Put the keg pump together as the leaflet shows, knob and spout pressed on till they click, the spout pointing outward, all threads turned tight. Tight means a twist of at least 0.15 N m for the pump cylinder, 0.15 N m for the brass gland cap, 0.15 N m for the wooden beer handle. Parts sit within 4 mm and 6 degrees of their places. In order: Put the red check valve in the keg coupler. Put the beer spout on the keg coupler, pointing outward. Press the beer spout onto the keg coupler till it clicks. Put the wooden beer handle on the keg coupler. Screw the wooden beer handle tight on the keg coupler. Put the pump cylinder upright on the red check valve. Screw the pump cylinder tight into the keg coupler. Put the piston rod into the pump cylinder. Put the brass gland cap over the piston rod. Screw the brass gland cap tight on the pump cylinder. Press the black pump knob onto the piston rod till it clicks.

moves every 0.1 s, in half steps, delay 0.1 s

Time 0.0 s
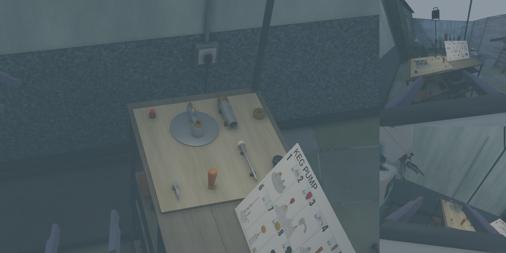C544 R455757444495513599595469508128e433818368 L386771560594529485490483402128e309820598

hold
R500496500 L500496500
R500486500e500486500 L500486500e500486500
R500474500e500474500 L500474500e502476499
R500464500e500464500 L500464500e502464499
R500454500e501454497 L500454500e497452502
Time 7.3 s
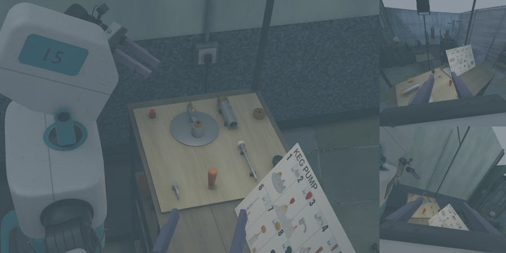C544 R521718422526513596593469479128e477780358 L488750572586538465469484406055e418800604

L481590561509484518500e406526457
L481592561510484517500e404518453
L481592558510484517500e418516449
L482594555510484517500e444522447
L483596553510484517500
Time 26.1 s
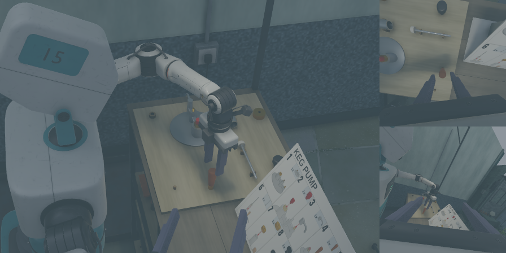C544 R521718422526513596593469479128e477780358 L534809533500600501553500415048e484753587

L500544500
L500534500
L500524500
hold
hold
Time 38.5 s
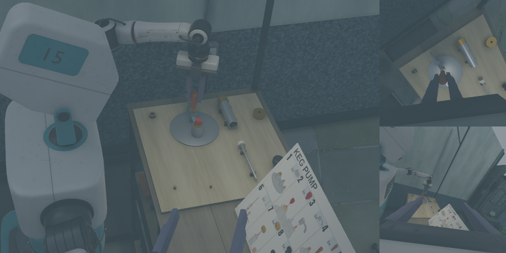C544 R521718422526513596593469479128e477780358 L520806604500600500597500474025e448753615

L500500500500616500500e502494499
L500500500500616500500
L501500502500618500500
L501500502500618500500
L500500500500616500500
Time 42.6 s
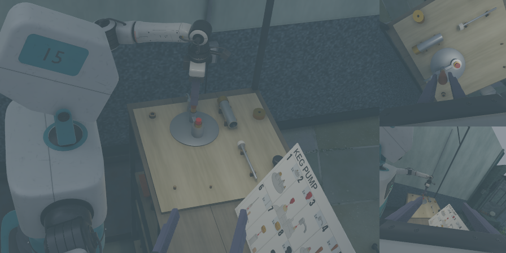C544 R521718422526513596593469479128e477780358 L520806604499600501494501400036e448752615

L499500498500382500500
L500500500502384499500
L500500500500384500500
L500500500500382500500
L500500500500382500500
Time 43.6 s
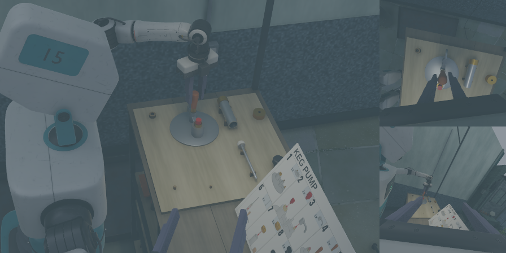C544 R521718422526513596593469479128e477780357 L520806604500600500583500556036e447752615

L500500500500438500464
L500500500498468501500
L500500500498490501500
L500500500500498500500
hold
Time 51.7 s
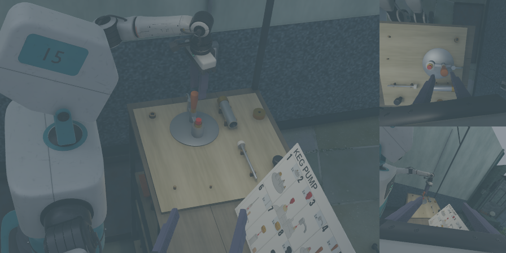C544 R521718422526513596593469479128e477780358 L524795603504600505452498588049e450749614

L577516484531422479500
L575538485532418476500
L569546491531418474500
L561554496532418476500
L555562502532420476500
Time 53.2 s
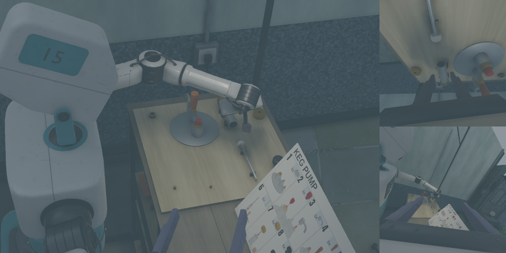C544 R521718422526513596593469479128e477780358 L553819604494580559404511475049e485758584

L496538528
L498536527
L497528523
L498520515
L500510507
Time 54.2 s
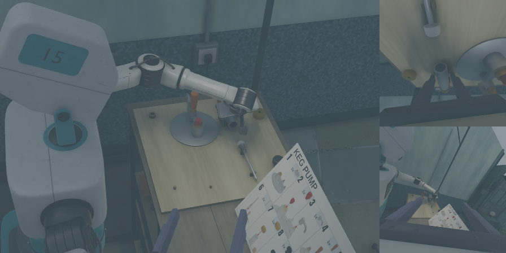C544 R521718422526513596593469479128e477780358 L552829611493580559404511475049e483763586

hold
L500500500500500500460
L500500500500500500490
L500500500500500500490
L500500500500500500490
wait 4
L500480500
L500456500499498498500
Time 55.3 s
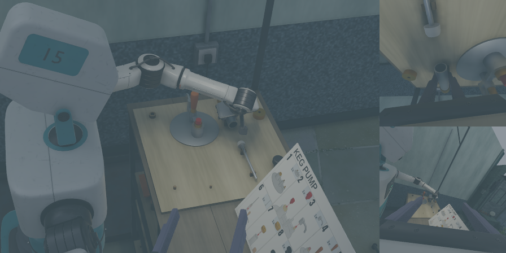C544 R521718422526513596593469479128e477780358 L552829611493580559404511475033e483763586

L498426497492494491500
L494408490481486481500
L490402483466476467500
L485406479455468457500
L477408474450466453500
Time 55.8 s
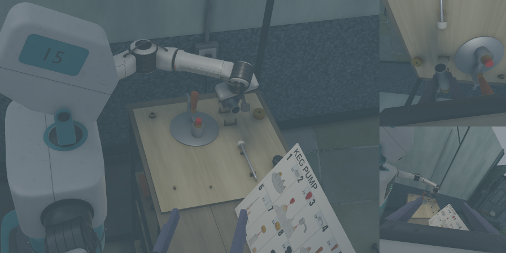C544 R521718422526513596593469479128e477780358 L551810608501589546409520463033e477754595

L472408470449464451500
L465410465449464451500
L456414462449464451500
L446424458449464451500
L441440456449464451500
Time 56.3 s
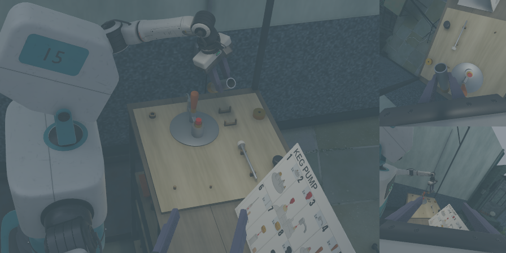C544 R521718422526513596593469479128e477780358 L542785600537593507441529425033e451753613

L439476457450466453500
L441512461451468455500
L456544470457472460500
L476562480466480471500
L490558487480488482500
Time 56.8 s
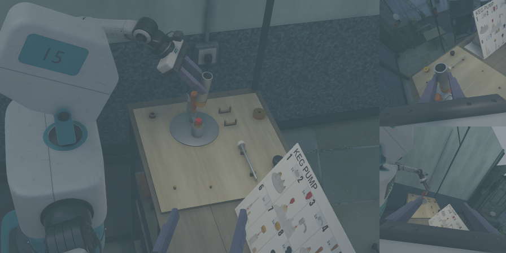C544 R521718422526513596593469479128e477780358 L527783590574566489478508403033e407752619

L495542496490494492500
L497524499
hold
hold
hold
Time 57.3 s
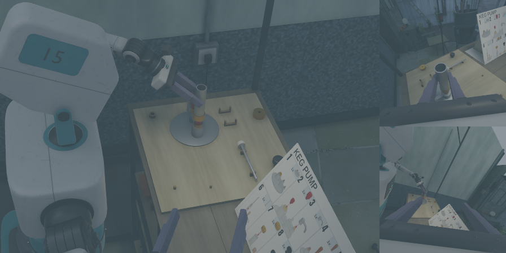C544 R521718422526513596593469479128e477780358 L526793589580559487484500401033e400750617

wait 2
L499502498
L499510498
L500522500
L500530500
L499528498
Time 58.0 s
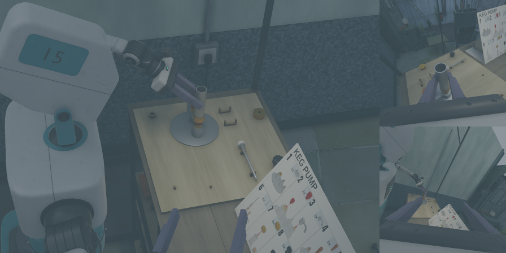C544 R521718422526513596593469479128e477780358 L526794589580559487484500401033e400750617

L497520499
L497510499
hold
hold
L499504498500516500500
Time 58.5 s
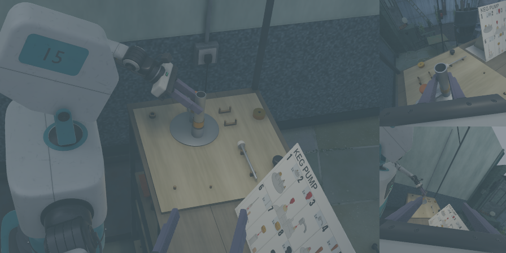C544 R521718422526513596593469479128e477780358 L526800589580559487484500401033e400750617

L499504498500532500500
L499504498501538502500
L499504498501542502500
L499504498501546502500
L499504498500550500500
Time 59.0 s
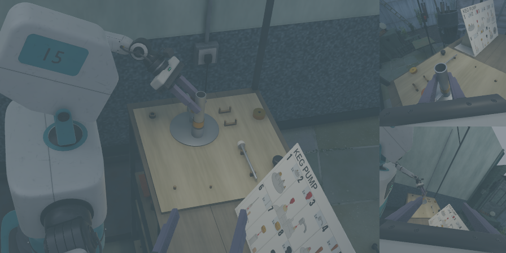C544 R521718422526513596593469479128e477780358 L526800588573559465457500410033e402751618

L497504499500554500500
L497504499500556500500
L497502499500558500500e588528503
L497502499500552500500
L497502499500540500500
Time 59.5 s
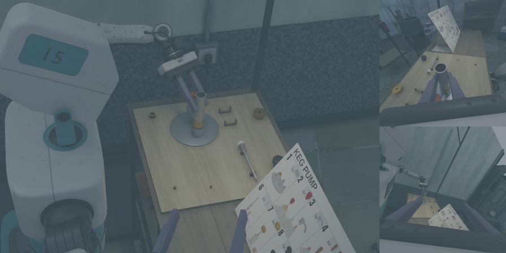C544 R521718422526513596593469479128e477780358 L525800587546559433417500444033e420759620

L499504498500524500514
hold
hold
L500502500
hold
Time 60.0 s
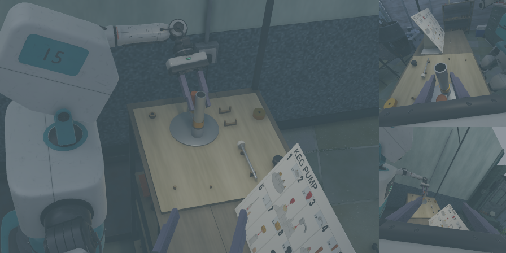C544 R521718422526513596593469479128e477780358 L525800587531559425408500462046e431762619

hold
L501498502509488504500
L502496503524470513500
L499492503534452521500
L502490503533440524500
L502490503527434526500
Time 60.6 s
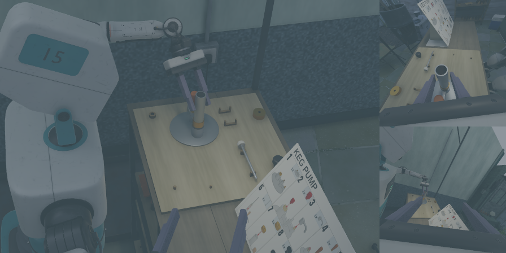C544 R521718422526513596593469479128e477780358 L525800588539572443418499443047e424758620

L500492504522428529500
L500494504518424529500
L500492504513416529500
L500492504507410531500
Re500500500 L500492504502408529500e584480484
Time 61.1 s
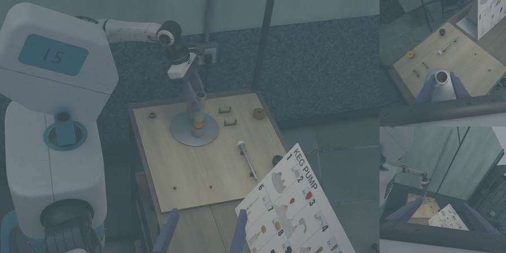C544 R521718422526513596593469479128e477780358 L525797588541590484466500406047e429754619

L498494504498408527500e581480479
L497494502494408525500
L497496499491408520500
L497496499490406515500
L497496499488406512500
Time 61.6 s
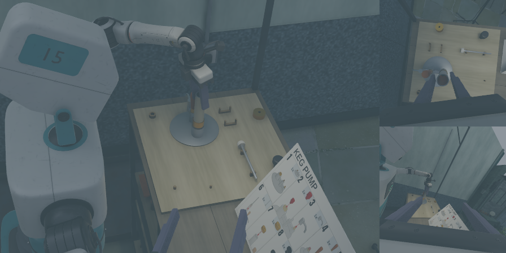C544 R521718422526513596593469479128e477780358 L525795589515598510557500418047e450750614

L499496498488406507500e525486487
L499498498489406505500e514478492
L500498500489406502500
L500498500491406501500
L500498500493406500500e496494500
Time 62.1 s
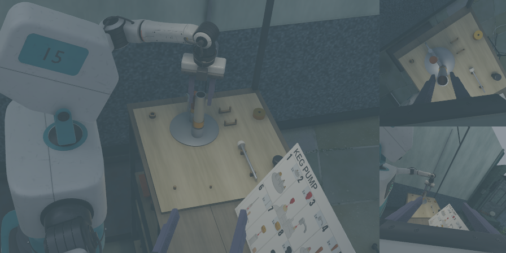C544 R521718422526513596593469479128e477780358 L524795589501600506599500485047e456747611

L500500500496406498500
L500498500499404498500
L499498498497414499500
L500500500497436499500
L500500500499460498460
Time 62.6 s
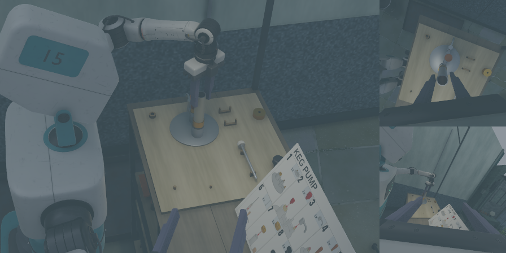C544 R521718422526513596593469479128e477780357 L524794589499600500569500573047e456746611

L500500500500482500460
L500500500500496500460
hold
L500502500500502500460
L501502502500500500490
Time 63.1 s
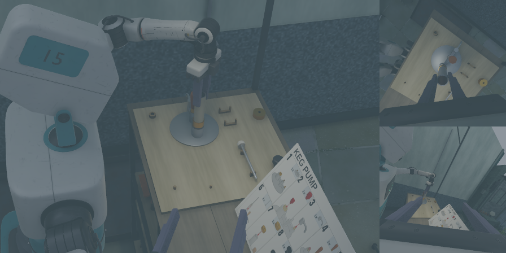C544 R521718422526513596593469479128e477780357 L524794589500600500554500584033e455746611

L500502500500500500490
L500502500500500500490
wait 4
L500502500500550500500
L501502502500600500500
L501502502500616500500
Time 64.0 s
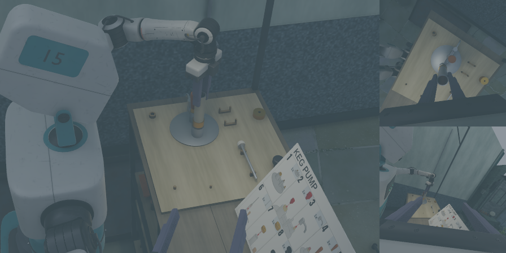C544 R521718422526513596593469479128e477780357 L524794589500600500566500575033e455747611

L501502502500616500500
L501502502500616500500
L501502502500616500500e498496501
L501502502500616500500
L501502502500616500500
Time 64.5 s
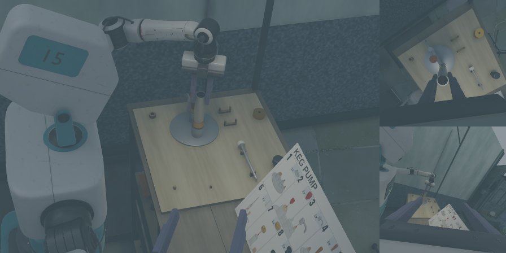C544 R521718422526513596593469479128e477780357 L524794589500600500597500475033e456747611

L501502502500618500500
L501502502500618500500
L503502501500616500500
L503502501500616500500
L503502501500616500500
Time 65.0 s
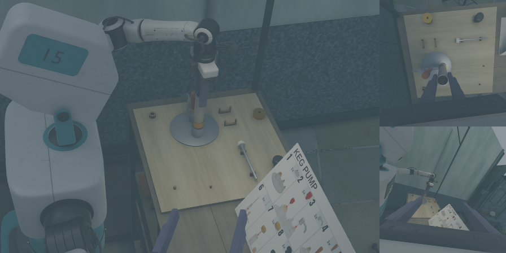C544 R521718422526513596593469479128e477780358 L524794589500600500531500405033e456748611

L502502499500616500500
L502502499500618500500e500498500
L502502499500618500500
L502502499500616500500
L502502499500616500500
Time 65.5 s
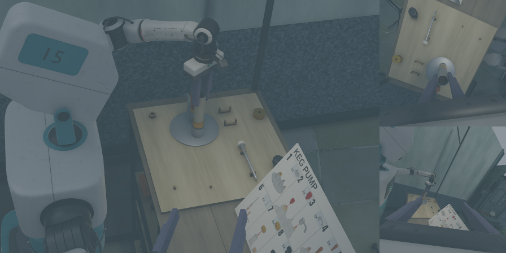C544 R521718422526513596593469479128e477780358 L524794589500600500422500438033e456748611

L502502499500618500500
L502502499500618500500
L500502500500616500500
L500502500500616500500e500498500
L500502500500616500500
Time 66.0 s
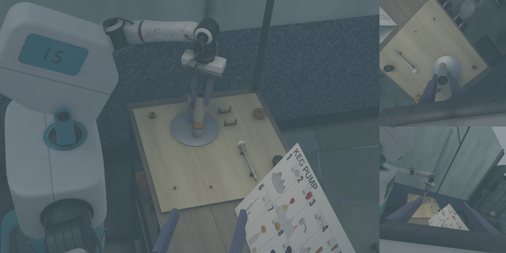C544 R521718422526513596593469479128e477780358 L524794589500600500405500532033e456749611

L500502500500616500500
L500502500500618500500
L500502500500612500500
L500502500500588500500
L500502500500558500510
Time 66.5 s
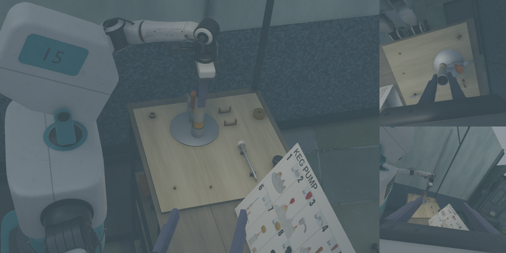C544 R521718422526513596593469479128e477780358 L524794589500600500496500600033e456749611

L500502500500528500500
hold
L500502500500502500500
hold
hold
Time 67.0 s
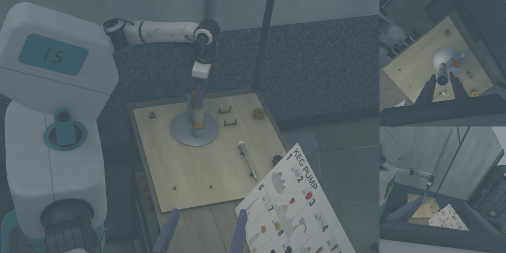C544 R521718422526513596593469479128e477780358 L524795589500600500523500597043e456749611

L500500500500450500500e502490499
L500500500500400500500
L500498500500384500500
L500500500500382500500
L500500500500382500500
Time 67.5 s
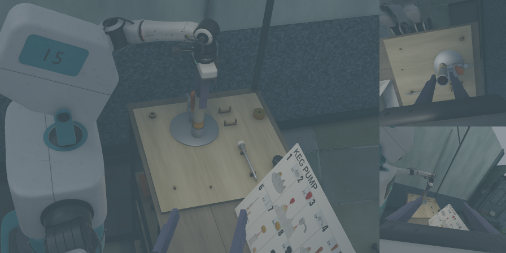C544 R521718422526513596593469479128e477780357 L524795589500600500476500597043e456748611

L500500500500384500500
L500500500500384500500
L500500500500382500500
L500500500500382500500
L500500500499384498500e498492501
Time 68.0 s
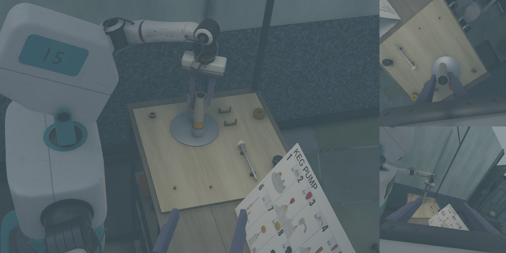C544 R521718422526513596593469479128e477780357 L524795589500600500402500521043e456749611

L500500500499384498500
L500500500500382500500
L500500500500382500500
L500500500500384500500
L500500500500384500500
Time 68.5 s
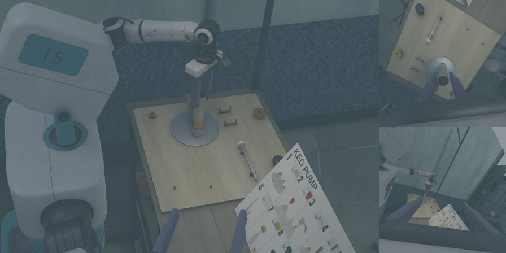C544 R521718422526513596593469479128e477780358 L524795589500600500438500422043e456748611

L500500500500382500500
L500500500500382500500
L500500500500384500500e494492501
L500500500500384500500
L500498500502382499500
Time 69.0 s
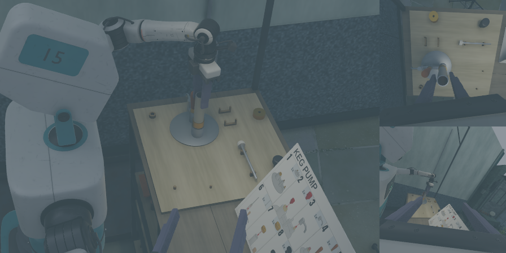C544 R521718422526513596593469479128e477780357 L524795589500600500552500415043e455747611

L500498500500384500500
L500500500500384500500
L500500500500382500500
L502500499500382500500
L500500500500384500500
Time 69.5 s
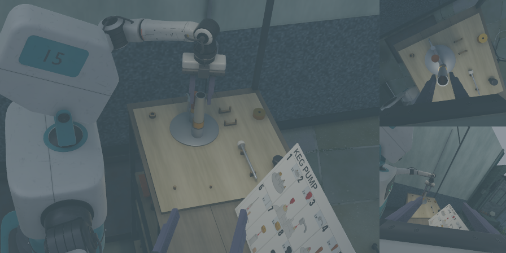C544 R521718422526513596593469479128e477780357 L524795589500600500600500510043e455747611

L500500500500388500500
L500500500500410500500
L500500500500436500460
L500500500500466500460e500492500
L500500500500490500460
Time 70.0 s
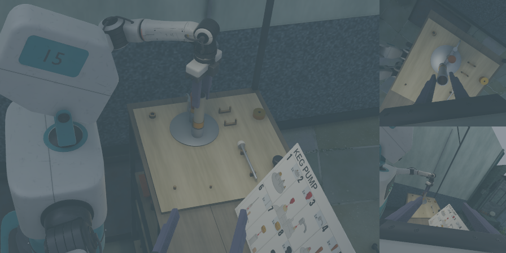C544 R521718422526513596593469479128e477780357 L524794589500600500554500584043e455747611

hold
hold
L500500500500500500490
L500500500500500500490
L500500500500500500490
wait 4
L500500500500550500500
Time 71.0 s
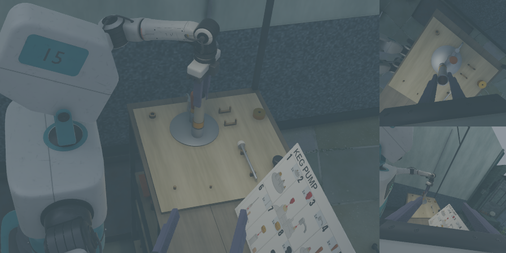C544 R521718422526513596593469479128e477780358 L524794589500600500550500587033e455746611

L500500500500600500500
L500500500500616500500
L501500502500616500500
L501500502500616500500
L501500502500616500500
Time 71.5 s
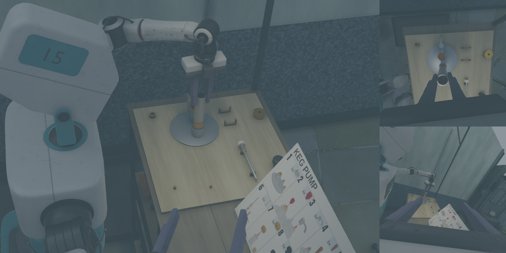C544 R521718422526513596593469479128e477780357 L524794589500600500594500534033e455747611

L501500502500618500500
L501500502500618500500e500496500
L501502502500616500500
L501502502500616500500
L503502501500618500500
